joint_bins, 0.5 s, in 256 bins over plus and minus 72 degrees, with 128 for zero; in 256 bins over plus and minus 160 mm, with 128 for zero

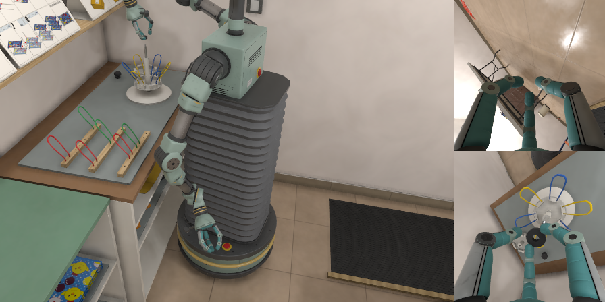R joints 110 13 -109 51 -126 145 114, 572 -188 1096, -25 -23 -94, 69 64 -34, 36, tips 0 -23 146, 27 13 149, -21 12 148. L joints 19 26 -131 63 -135 72 11, -88 396 466, -62 53 -57, 39 -43 -82, 24, tips 0 20 147, 17 -10 147, -17 -10 147. Torso joints 358. Base. Camera -494 1366 1781, 29 -75 -60, -92 -39 5

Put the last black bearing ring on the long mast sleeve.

127 127 129 127 128 128 129 37 128 128 128 128 128 128 128 128 128 128 128 128 128 128 128 128 42 128 128 128 128 128 128 128 128 128 128 128 128 128
